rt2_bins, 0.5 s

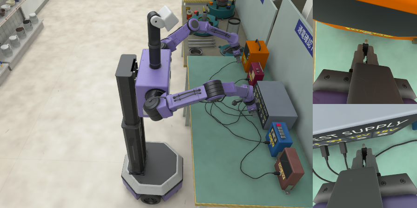R 654 -20 53, 46 1 -89, 3 -100 0, 12. L 639 536 52, 39 1 -92, 3 -100 0, 12. Base. Camera 165 -1091 1204, -7 70 -71, 100 8 -2

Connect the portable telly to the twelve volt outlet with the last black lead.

0 141 129 127 128 128 128 255 140 128 128 128 128 128 255 128 128 128
